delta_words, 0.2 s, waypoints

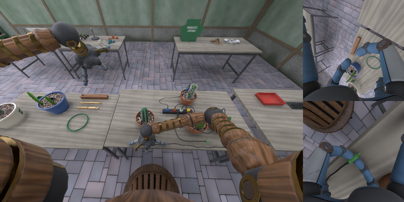R -32 888 254, 0 100 0, 2 0 100, 11, tips 0 -15 162, 145 0 158, 0 15 162, -146 0 158. L -351 369 596, -10 81 57, 88 34 -33, 25, tips 0 22 163, 144 0 159, 0 -23 163, -140 0 163. Base. Camera 888, 0 77 63, 100 0 0

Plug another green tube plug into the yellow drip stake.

R down 1 tipaway 0 close 11t500507495i493500505m500488492r506500506 L right 0 open 1t500500500i502500498m500500500r495500495 B500500500
